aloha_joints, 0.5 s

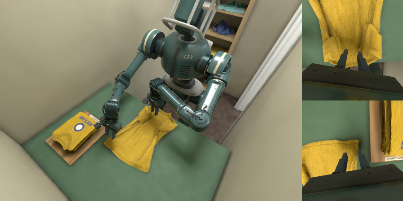R joints 50 11 -41 76 29 -100 27, 581 -112 852, 24 -3 -97, 14 -99 6, 32. L joints 69 11 -89 118 65 -103 83, 300 -9 865, 11 8 -99, -36 -93 -11, 29. Torso joints 376. Base. Camera 824 320 1633, -56 -38 -73, -59 81 3
[1.207, 0.191, -1.551, 2.058, 1.137, -1.795, 1.450, 0.27, 0.879, 0.186, -0.710, 1.327, 0.509, -1.738, 0.466, 0.29, 0.376, 0.000, 0.000, 0.000]

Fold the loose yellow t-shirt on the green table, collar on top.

[1.219, 0.155, -1.548, 1.992, 1.221, -1.713, 1.704, 0.27, 0.939, 0.130, -0.663, 1.139, 0.504, -1.680, 0.525, 0.29, 0.377, 0.000, 0.000, 0.000]
